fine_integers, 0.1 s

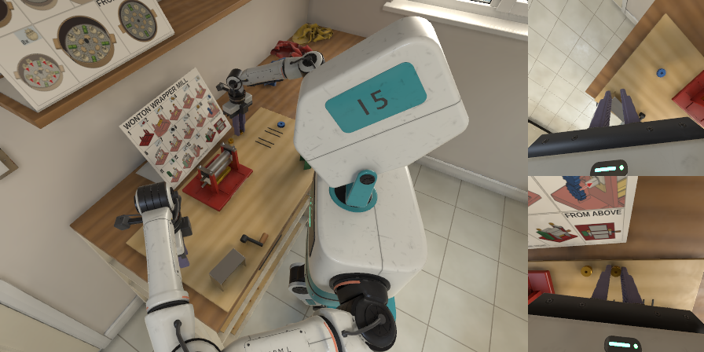R 441 -580 889, 1 -1 -100, -55 -83 0, 23. L 461 99 1049, 0 0 -100, 40 -92 0, 22. Base. Camera 214 401 1773, 8 -64 -77, -99 -12 0
44133,-57952,88945,30048,-9043,122,2254,46085,9905,104872,-30731,-6452,-49,2193,0,0,0

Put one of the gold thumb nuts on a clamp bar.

44134,-57948,89342,30048,-9045,120,1533,46087,9906,104870,-30731,-6453,-48,2193,0,-1,-2
